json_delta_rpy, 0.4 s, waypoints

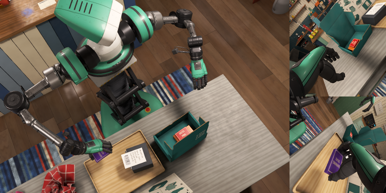R 396 -338 969, 28 -1 -96, 5 100 1, 85, tips 15 -4 124, 21 95 125, 4 96 125, -12 90 122, -28 91 109. L 431 263 1066, 10 -4 -99, -85 51 -11, 52, tips 15 -13 124, 21 -80 125, 4 -80 125, -12 -81 122, -28 -83 109. Base. Camera 926 -293 2395, -40 20 -89, 60 79 -9

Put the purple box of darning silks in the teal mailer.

{"right": {"position": {"x": 23.9, "y": 87.0, "z": 37.4}, "rotation": {"roll": 0.3, "pitch": 1.3, "yaw": 0.8}, "grip": 0.73, "thumb": {"thumb_x": 0.1, "thumb_y": 13.6, "thumb_z": 1.3}, "index": {"index_x": -0.9, "index_y": -9.7, "index_z": 1.0}, "middle": {"middle_x": 0.1, "middle_y": -4.6, "middle_z": 0.0}, "ring": {"ring_x": 0.0, "ring_y": -1.7, "ring_z": 0.0}, "little": {"little_x": 0.0, "little_y": 0.2, "little_z": 0.1}}, "left": {"position": {"x": 0.0, "y": 0.9, "z": -0.3}, "rotation": {"roll": 0.0, "pitch": 0.1, "yaw": 0.0}, "thumb": {"thumb_x": 0.2, "thumb_y": -0.2, "thumb_z": 0.0}, "index": {"index_x": -0.1, "index_y": -0.1, "index_z": 0.2}, "middle": {"middle_x": 0.0, "middle_y": 0.2, "middle_z": -0.1}, "little": {"little_x": 0.0, "little_y": -0.4, "little_z": 0.7}}, "base": {"forward": 0.0, "left": -0.1, "turn_left": 0.0}}
